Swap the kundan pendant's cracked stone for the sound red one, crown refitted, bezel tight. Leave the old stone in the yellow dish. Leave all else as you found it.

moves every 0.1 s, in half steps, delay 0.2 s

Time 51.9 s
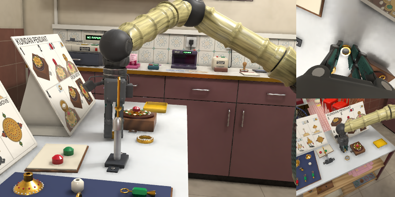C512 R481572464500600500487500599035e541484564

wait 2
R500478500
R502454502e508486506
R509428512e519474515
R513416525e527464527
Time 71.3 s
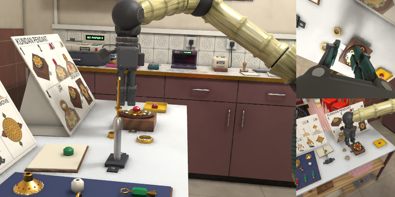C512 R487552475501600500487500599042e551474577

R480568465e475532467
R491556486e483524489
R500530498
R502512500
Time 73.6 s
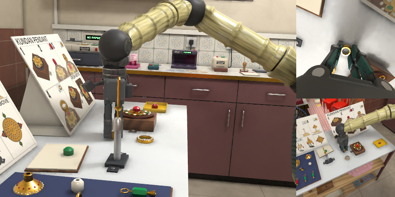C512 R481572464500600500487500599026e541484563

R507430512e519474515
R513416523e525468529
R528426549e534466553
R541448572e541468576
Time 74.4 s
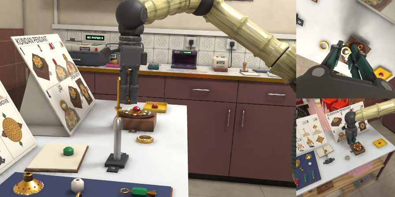C512 R491551482499600499487500599026e552473580

R513516525e509504524
R504506506
R502500498
hold
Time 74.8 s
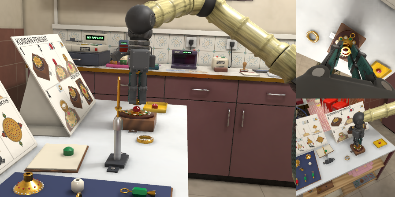C512 R496554492500600500487500599026e557473592

R500500500
R500506500
R500510500
R500510500
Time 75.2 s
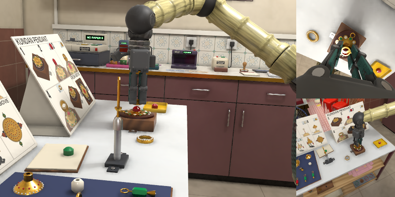C512 R496554492500600500487500599026e558473592

R500510500
R500510498
R500510498
R500508500
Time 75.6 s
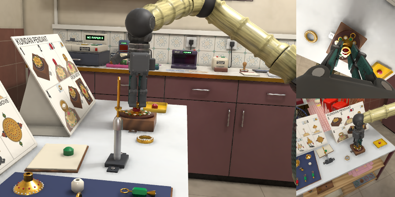C512 R496556492500600500487500599026e557474592

R500508500
R500508500
R500506500
R500504500
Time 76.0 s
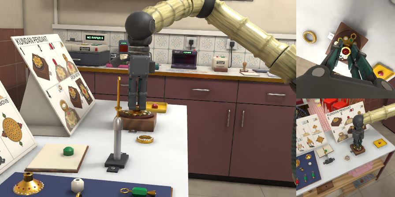C512 R496558491500600500487500599026e556475592

R500504500
hold
R500500500
hold
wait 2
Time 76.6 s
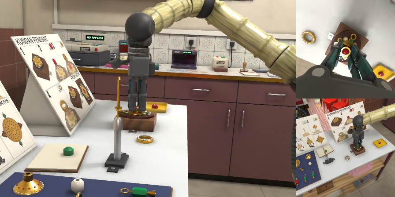C512 R496559492500600500487500599026e556475592

hold
hold
R502500498500500500513
hold
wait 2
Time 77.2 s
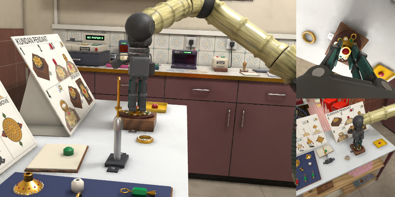C512 R496559491500600500487500599037e556475592

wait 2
R500486500
R500474498
R502466490
R505466476500500500519
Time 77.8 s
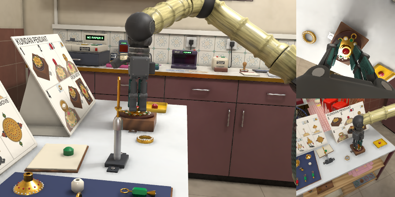C512 R496558491500600500487500599039e557475592

R514476443
R520488415e481486437
R522500399e477492427
R522512401e475496423
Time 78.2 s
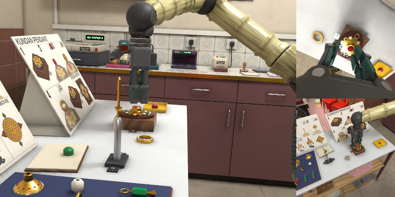C512 R497551485500600500487500599055e557471587

R520536415e473506431
R515560429e471516441
R508568460e476522465
R503558484e483520485
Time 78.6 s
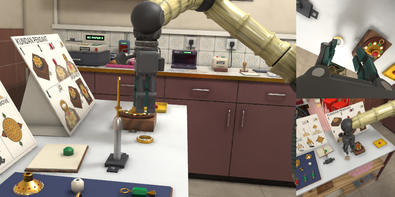C512 R502555464500600500487500599058e551470570

R502532498e492512498
Re498504502
hold
hold
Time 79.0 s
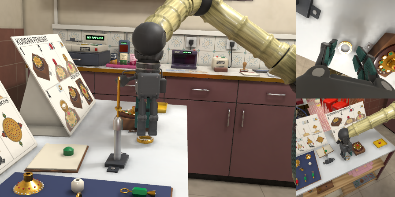C512 R503566459500600500487500599058e547474564

R500514500
R502526498
R502528498
R500520498
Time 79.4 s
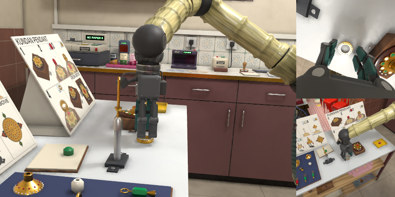C512 R503569459500600500487500599058e547474564

R500508500
hold
R500498500500500500478
hold
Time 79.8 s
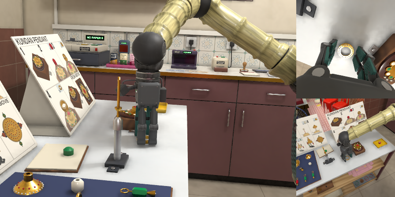C512 R503572459500600500487500599058e546476564

hold
hold
hold
hold
R500482500
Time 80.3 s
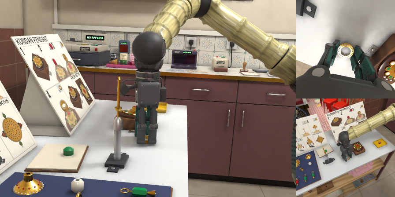C512 R503572459500600500487500599044e546476564

R500460502e510488510
R498432510e517478517
R497418522e523472527
R490424548e528476545
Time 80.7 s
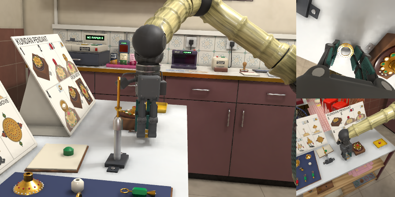C512 R503566459500600500487500599044e547474565

R483444575e529488563
R478470591500500500500e525500575
R476490597e523508577
R478506595e521514571
